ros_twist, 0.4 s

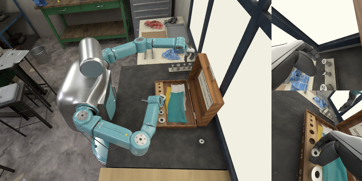R 489 28 40, -1 0 -100, 51 86 0, 25, tips 15 26 124, 21 65 125, 4 66 125. L 729 397 135, 0 0 -100, -82 -57 0, 36, tips 15 -21 125, 21 -72 126, 4 -72 125. Base. Camera 460 -613 1005, -13 63 -77, 99 5 -12

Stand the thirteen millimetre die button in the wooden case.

right_twist: {linear: {x: 0.003, y: 0.004, z: 0.028}, angular: {x: 0.00, y: 0.00, z: 0.00}}
right_gripper: {position: 0.029}
right_thumb: {thumb_x: -0.003, thumb_y: -0.036, thumb_z: 0.008}
right_index: {index_x: 0.001, index_y: 0.027, index_z: 0.005}
right_middle: {middle_x: 0.000, middle_y: 0.017, middle_z: 0.005}
left_twist: {linear: {x: 0.000, y: 0.000, z: 0.000}, angular: {x: 0.00, y: 0.00, z: 0.00}}
left_gripper: {position: 0.036}
left_thumb: {thumb_x: 0.000, thumb_y: 0.000, thumb_z: 0.000}
left_index: {index_x: 0.000, index_y: 0.000, index_z: 0.000}
left_middle: {middle_x: 0.000, middle_y: 0.000, middle_z: 0.000}
cmd_vel: {linear: {x: 0.000, y: 0.000}, angular: {z: 0.000}}
